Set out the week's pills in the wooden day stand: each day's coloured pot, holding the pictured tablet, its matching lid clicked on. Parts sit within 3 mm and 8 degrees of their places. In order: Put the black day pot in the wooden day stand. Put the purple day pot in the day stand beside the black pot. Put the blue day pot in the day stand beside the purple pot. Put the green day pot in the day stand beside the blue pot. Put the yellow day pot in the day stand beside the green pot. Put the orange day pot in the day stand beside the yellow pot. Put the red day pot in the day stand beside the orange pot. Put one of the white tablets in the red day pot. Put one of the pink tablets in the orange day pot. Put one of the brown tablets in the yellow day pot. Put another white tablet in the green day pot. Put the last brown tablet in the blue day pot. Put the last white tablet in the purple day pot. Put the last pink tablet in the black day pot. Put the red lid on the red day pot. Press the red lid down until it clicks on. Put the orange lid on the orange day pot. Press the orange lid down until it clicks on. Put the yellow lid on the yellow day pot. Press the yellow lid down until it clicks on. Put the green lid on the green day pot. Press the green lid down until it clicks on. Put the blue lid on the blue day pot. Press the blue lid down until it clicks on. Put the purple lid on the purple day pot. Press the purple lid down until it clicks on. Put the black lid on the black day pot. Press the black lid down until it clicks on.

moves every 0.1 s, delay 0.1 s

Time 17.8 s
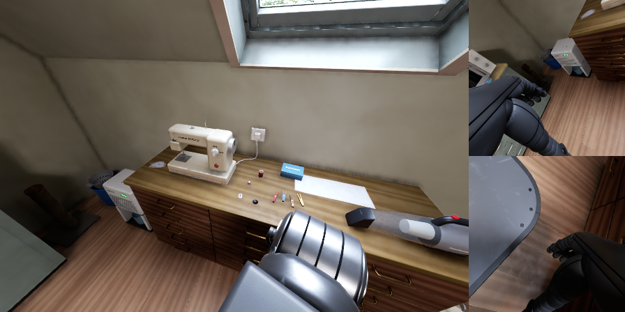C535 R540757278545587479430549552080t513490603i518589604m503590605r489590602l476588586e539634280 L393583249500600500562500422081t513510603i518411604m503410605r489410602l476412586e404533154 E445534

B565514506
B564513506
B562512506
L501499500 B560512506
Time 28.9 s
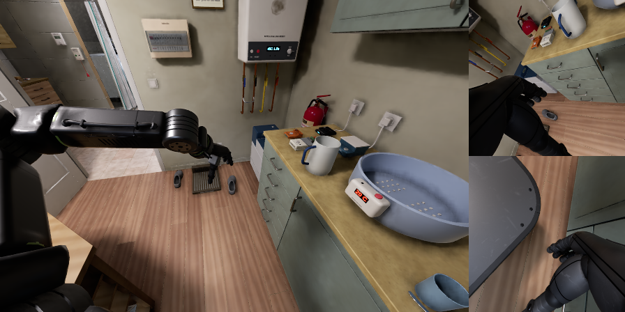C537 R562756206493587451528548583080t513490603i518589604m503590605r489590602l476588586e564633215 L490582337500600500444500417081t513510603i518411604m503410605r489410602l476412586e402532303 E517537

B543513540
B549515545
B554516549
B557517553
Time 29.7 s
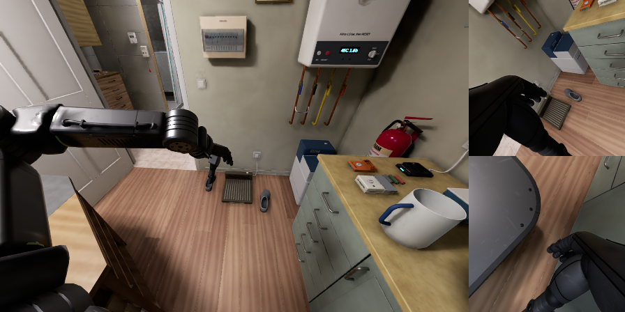C538 R562756205493587451528549583080t513490603i518589604m503590605r489590602l476588586e564633216 L490582337500600500444500417081t513510603i518411604m503410605r489410602l476412586e401532302 E517537

B562519557
B560518555
B557517553
B553516549
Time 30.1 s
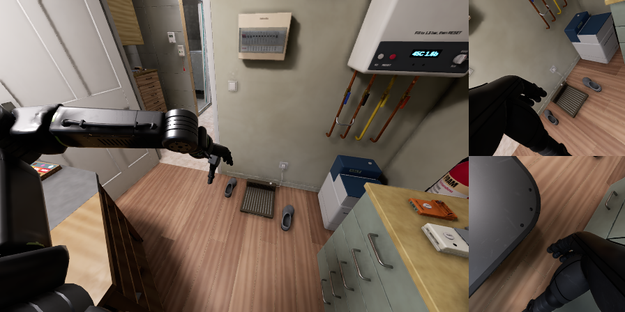C538 R562756204493587451528549583080t513490603i518589604m503590605r489590602l476588586e564633215 L490582337500600500444500417081t513510603i518411604m503410605r489410602l476412586e401532301 E517537

B548515544
B542513539
B536511533
B529508527
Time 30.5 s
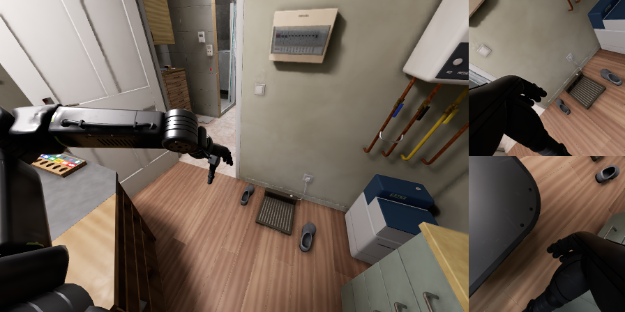C538 R563756204494587451528549583080t513490603i518589604m503590605r489590602l476588586e564633212 L490582336500600500444500417081t513510603i518411604m503410605r489410602l476412586e402532300 E517537

B522506520
B514503512
B506501505
B505500505
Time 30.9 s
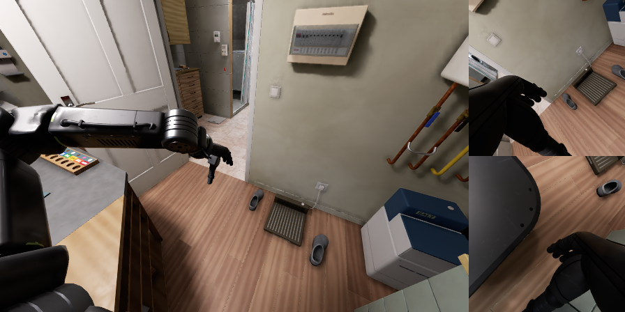C538 R563756204494587451528549583080t513490603i518589604m503590605r489590602l476588586e564632209 L490582336500600500444500417081t513510603i518411604m503410605r489410602l476412586e403532299 E517537

B511499513
B521498523
B530497532
B539497540
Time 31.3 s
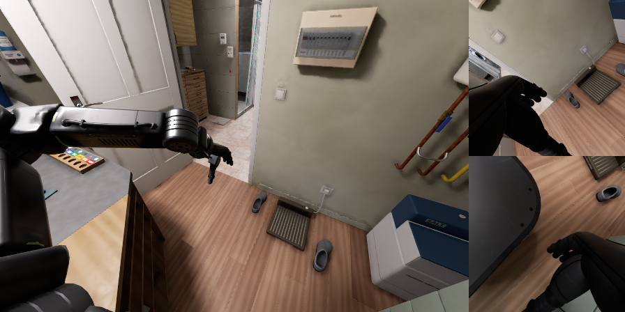C537 R563756206494587451528548583080t513490603i518589604m503590605r489590602l476588586e565633215 L490582337500600500444500417081t513510603i518411604m503410605r489410602l476412586e403532302 E517537

B546497548
B551497554
B556497560
B560497564
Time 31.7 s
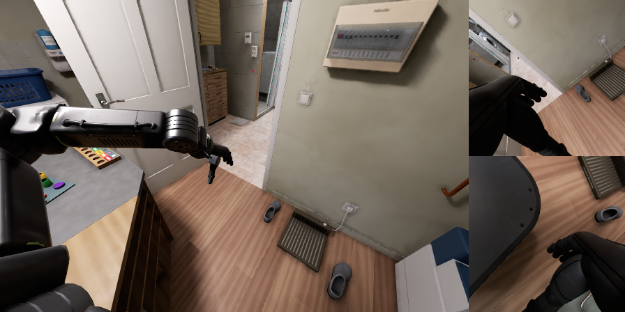C537 R563756205493587451528549583080t513490603i518589604m503590605r489590602l476588586e564633211 L490582337500600500444500417081t513510603i518411604m503410605r489410602l476412586e403532301 E517537

B562497566
B562497566
B562497566
B561497564
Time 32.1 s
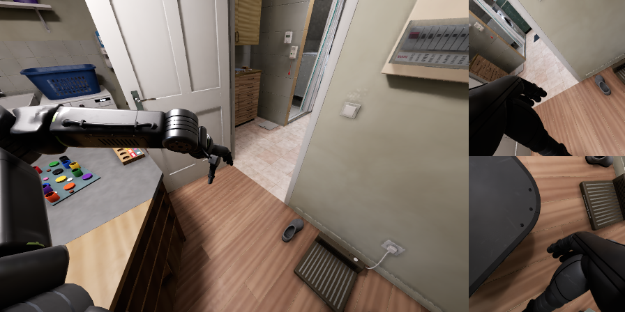C538 R562756205493587451528549583080t513490603i518589604m503590605r489590602l476588586e565633215 L490582337500600500444500417081t513510603i518411604m503410605r489410602l476412586e402532301 E517537

B557497561
B552497556
B547497550
B540498542
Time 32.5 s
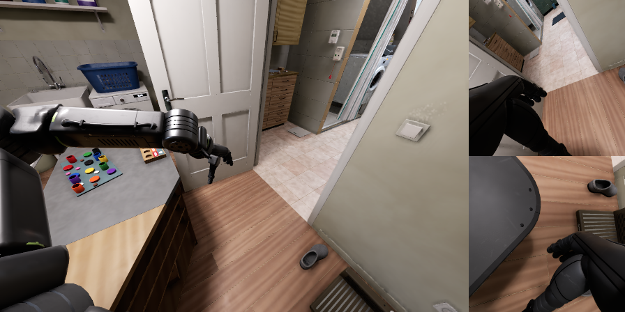C538 R562756204493587451528549583080t513490603i518589604m503590605r489590602l476588586e565633213 L490582337500600500444500417081t513510603i518411604m503410605r489410602l476412586e402532300 E517537

B532498534
B523498525
B515498516
B506499507
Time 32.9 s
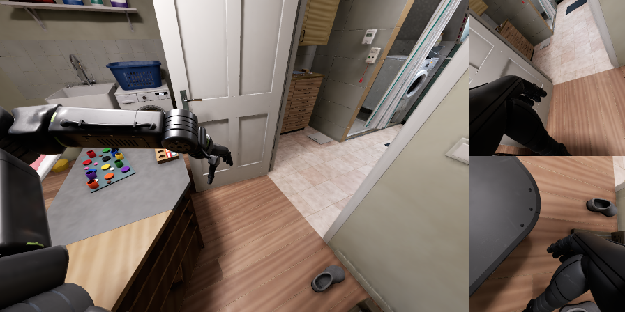C538 R563756204493587451528549583080t513490603i518589604m503590605r489590602l476588586e564633209 L490582336500600500444500417081t513510603i518411604m503410605r489410602l476412586e403532299 E517537

B505498506
B511496513
B521493523
B530490532
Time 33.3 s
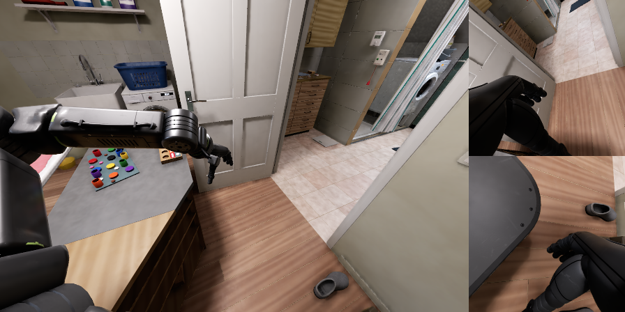C537 R563756206494587451528548583080t513490603i518589604m503590605r489590602l476588586e566633214 L490582337500600500444500417081t513510603i518411604m503410605r489410602l476412586e404532302 E517537

B538487541
B545485549
B551483556
B556482562
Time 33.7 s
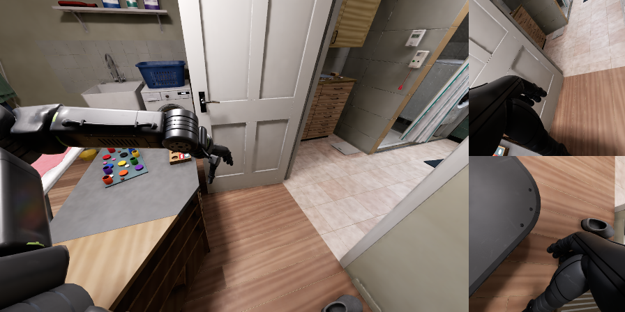C537 R563756205494587451528549583080t513490603i518589604m503590605r489590602l476588586e566633215 L490582337500600500444500417081t513510603i518411604m503410605r489410602l476412586e403532301 E517537

B560482566
B563481568
B564480570
B564480570
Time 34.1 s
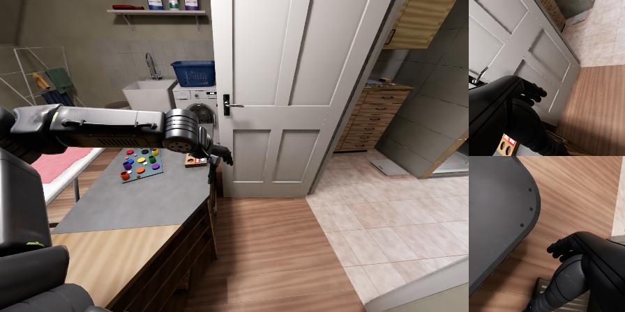C537 R563756205493587451528549583080t513490603i518589604m503590605r489590602l476588586e566633216 L490582337500600500444500417081t513510603i518411604m503410605r489410602l476412586e403532301 E517537

B563481569
B561481567
B557482563
B552484558
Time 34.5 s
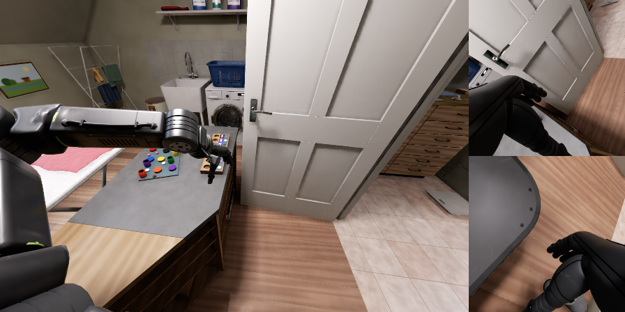C538 R562756205493587451528549583080t513490603i518589604m503590605r489590602l476588586e566633214 L490582337500600500444500417081t513510603i518411604m503410605r489410602l476412586e403532301 E517537

B547485551
B540486544
B532489536
B524492527
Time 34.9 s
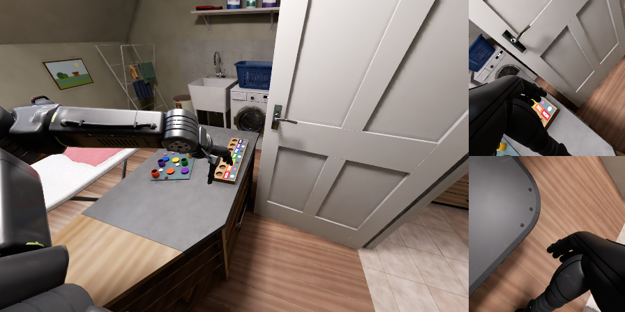C538 R562756204493587451528549583080t513490603i518589604m503590605r489590602l476588586e565633212 L490582336500600500444500417081t513510603i518411604m503410605r489410602l476412586e402532300 E517537

B516494518
B507497508
hold
hold
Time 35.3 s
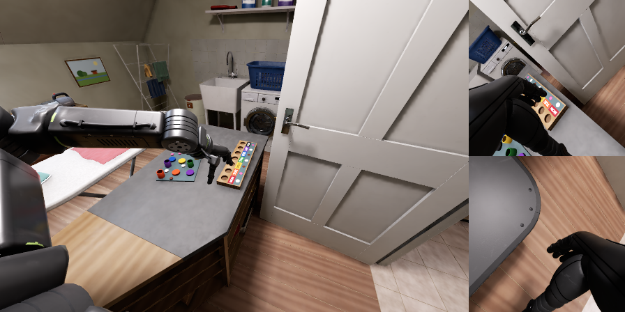C538 R562756204493587451528549583080t513490603i518589604m503590605r489590602l476588586e564633210 L490582336500600500444500417081t513510603i518411604m503410605r489410602l476412586e403532299 E517537

hold
hold
hold
hold
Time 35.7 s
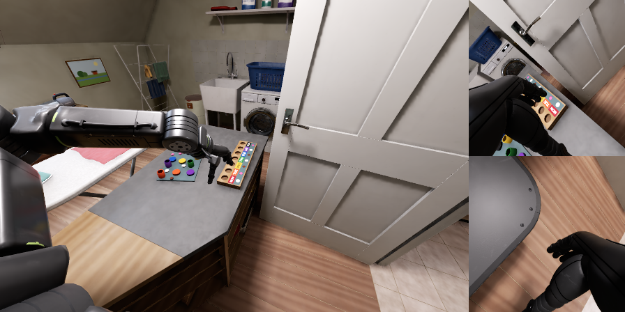C538 R563756205493587451528549583080t513490603i518589604m503590605r489590602l476588586e564633210 L490582337500600500444500417081t513510603i518411604m503410605r489410602l476412586e403532300 E517537

hold
hold
hold
Li501500500r500513501l500504502
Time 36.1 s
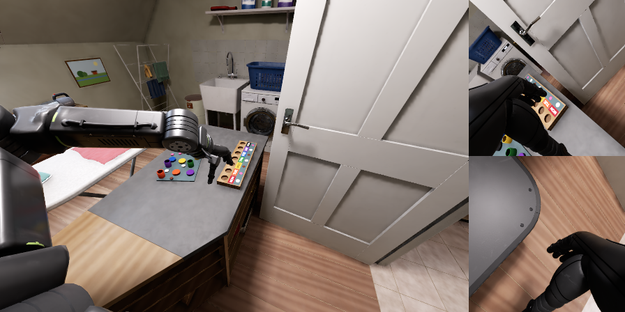C538 R563756205493587451528549583080t513490603i518589604m503590605r489590602l476588586e564633210 L490582337500600500444500417081t513510603i518411604m503410605r489410602l476412586e403532300 E517537

Li502500500m501500500r500537494l502524506
Lm502500500r502552471l505549493
Lr502540456l506549469
Lr502519464l504528462
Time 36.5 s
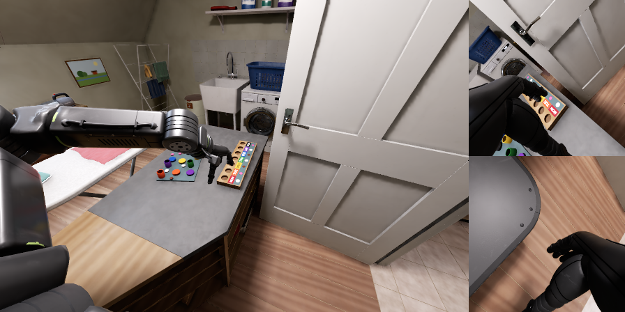C538 R563756205493587451528549583080t513490603i518589604m503590605r489590602l476588586e564633210 L490582337500600500444500417081t513510603i520411604m505410605r491463576l481461579e403532300 E517537

Lr501504483l501507472
Lr500500497
Lr500499496l500500495
B504498501
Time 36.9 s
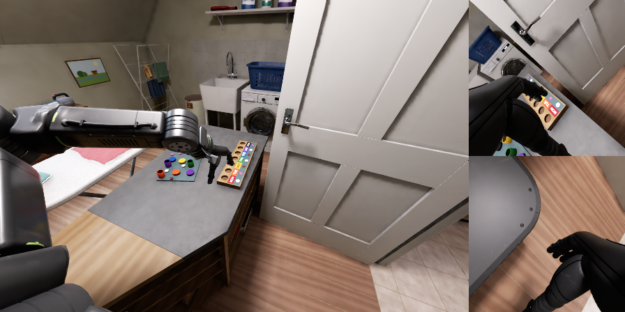C538 R563756205493587451528549583080t513490603i518589604m503590605r489590602l476588586e564633210 L490582337500600500444500417081t513511603i520411604m505410605r492466558l482468551e403532300 E517537

B511494505
B521490509
B531485512
B540481515
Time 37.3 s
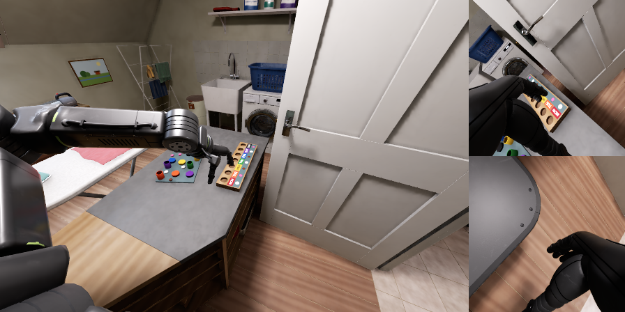C537 R563756206494587451528548583080t513490603i518589604m503590605r489590602l476588586e565633212 L491582337500600500444500417081t513511603i520411604m505410605r492466556l482468550e404532302 E517537

B546477519
B551475521
B556473522
B559472523
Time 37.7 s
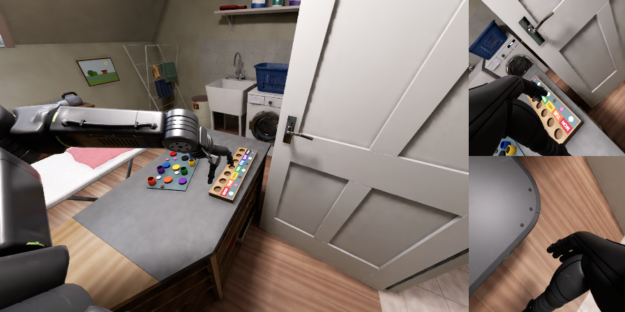C537 R563756205494587451528549583080t513490603i518589604m503590605r489590602l476588586e564633211 L490582337500600500444500417081t513511603i520411604m505410605r492466556l482468550e403532301 E517537

B559472524
B558473524
B557473523
B553475521
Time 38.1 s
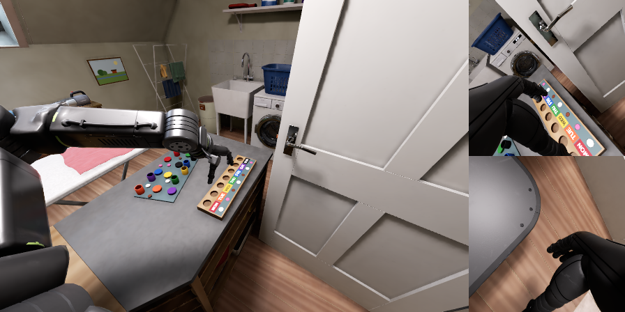C538 R563756205493587451528549583080t513490603i518589604m503590605r489590602l476588586e564633210 L490582337500600500444500417081t513511603i520411604m505410605r492466556l482468550e403532300 E517537

B547478518
B539481516
B531484513
B523488509
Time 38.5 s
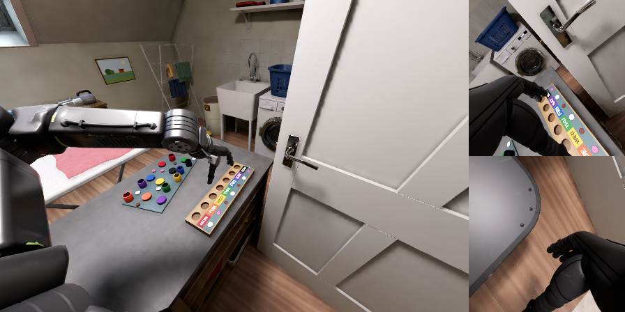C538 R562756204493587451528549583080t513490603i518589604m503590605r489590602l476588586e564632209 L490582336500600500444500417081t513511603i520411604m505410605r492466556l482468550e402532299 E517537

B514493505
B506497503
B509497504
B519493508
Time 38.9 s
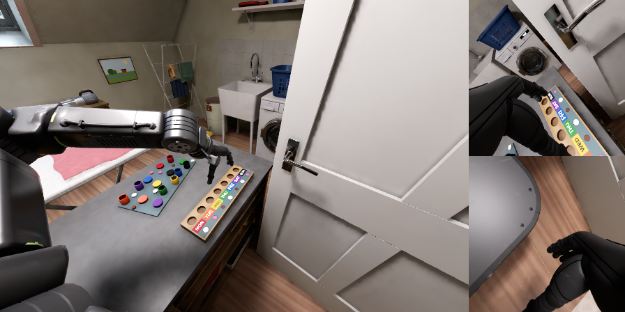C537 R563756205494587451528548583080t513490603i518589604m503590605r489590602l476588586e565633211 L490582337500600500444500417081t513511603i520411604m505410605r492466556l482468550e403532301 E517537

B532488513
B543484516
B551481519
B556479522
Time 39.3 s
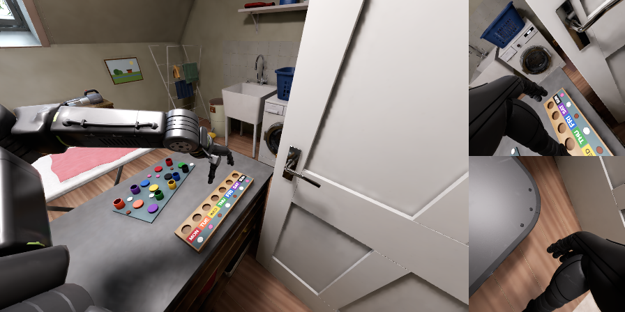C537 R563756205493587451528549583080t513490603i518589604m503590605r489590602l476588586e564633211 L490582337500600500444500417081t513511603i520411604m505410605r492466556l482468550e403532301 E517537

B557479523
B555480522
B551482520
L499499498 B544484517
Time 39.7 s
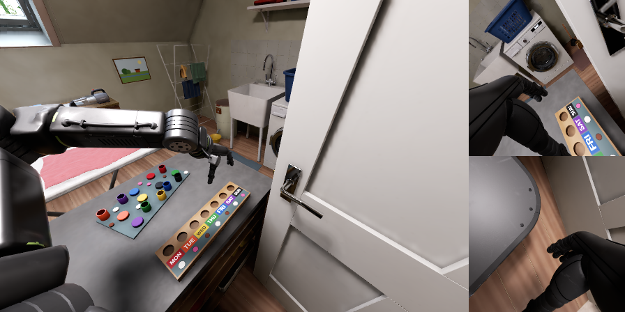C538 R562756204493587451528549583080t513490603i518589604m503590605r489590602l476588586e564633210 L490582337500600500444500417081t513511603i520411604m505410605r492466556l482468550e403532300 E517537

B534487514
B523491509
B510496504
hold
